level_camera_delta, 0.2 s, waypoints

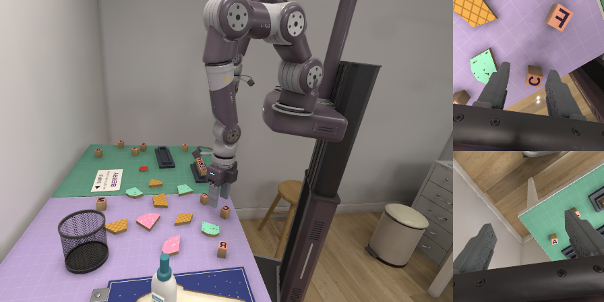R 44 261 1137, 0 100 0, -18 0 -98, 94. L 26 432 631, 1 100 1, 56 -1 83, 50. Base. Camera 1392, 4 39 92, 99 -11 0

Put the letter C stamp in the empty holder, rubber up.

R500500500500500500500 L518511502500501500500
